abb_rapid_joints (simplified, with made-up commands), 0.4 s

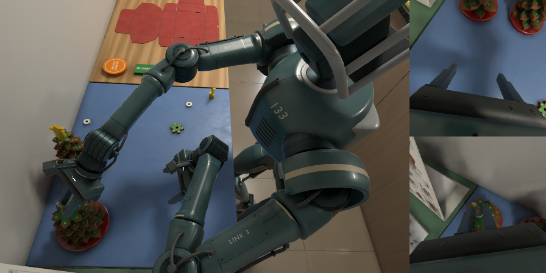R joints 90 -14 -101 45 -100 39 23, 621 215 156, 51 50 -70, 70 -71 1, 22. L joints 80 32 -103 136 -140 101 119, 368 114 85, 55 13 -82, 24 -97 1, 92. Torso joints 371. Base. Camera 308 422 829, -5 -55 -84, -100 -1 6
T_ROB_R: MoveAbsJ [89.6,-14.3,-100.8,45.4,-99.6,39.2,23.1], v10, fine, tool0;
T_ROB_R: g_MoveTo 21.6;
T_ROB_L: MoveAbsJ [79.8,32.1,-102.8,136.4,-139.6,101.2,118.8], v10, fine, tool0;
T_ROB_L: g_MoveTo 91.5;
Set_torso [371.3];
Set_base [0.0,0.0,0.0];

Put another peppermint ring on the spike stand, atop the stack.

T_ROB_R: MoveAbsJ [88.8,-14.5,-101.2,45.1,-100.1,38.6,23.3], v20, fine, tool0;
T_ROB_R: g_MoveTo 15.7;
Set_base [-0.2,-0.1,0.0];
